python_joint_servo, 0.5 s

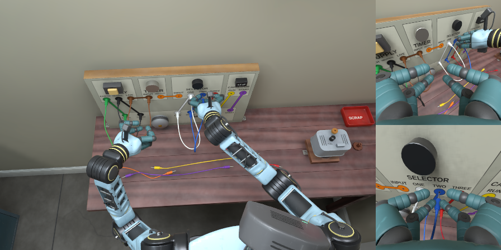R joints 47 -10 -44 90 -14 -80 130, 620 72 1071, 89 11 -45, 12 -99 0, 25, tips 19 -21 109, 19 21 110, -19 9 131, -19 -12 132. L joints 20 24 29 135 64 -100 79, 470 286 1140, 78 -45 -43, -50 -87 0, 25, tips 19 20 109, 19 -21 109, -19 -17 131, -19 17 131. Torso joints 688. Base. Camera 29 167 1996, 46 -3 -89, -6 -100 0
right.servo_j([0.813, -0.175, -0.776, 1.562, -0.250, -1.396, 2.277])
right.gripper.move(0.025)
right.move_thumb(0.019, -0.021, 0.109)
right.move_index(0.019, 0.021, 0.110)
right.move_middle(-0.019, 0.009, 0.131)
right.move_ring(-0.019, -0.012, 0.132)
left.servo_j([0.347, 0.413, 0.503, 2.355, 1.110, -1.739, 1.381])
left.gripper.move(0.025)
left.move_thumb(0.019, 0.020, 0.109)
left.move_index(0.019, -0.021, 0.109)
left.move_middle(-0.019, -0.017, 0.131)
left.move_ring(-0.019, 0.017, 0.131)
torso.move(0.688)
base.move(0.000, 0.000, 0.000)

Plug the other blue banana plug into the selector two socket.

right.servo_j([0.821, -0.181, -0.769, 1.540, -0.245, -1.385, 2.273])
right.move_index(0.019, 0.020, 0.110)
right.move_middle(-0.019, 0.010, 0.131)
right.move_ring(-0.019, -0.004, 0.128)
left.servo_j([0.349, 0.413, 0.499, 2.350, 1.107, -1.737, 1.380])
left.move_middle(-0.019, -0.018, 0.131)
left.move_ring(-0.019, 0.017, 0.130)
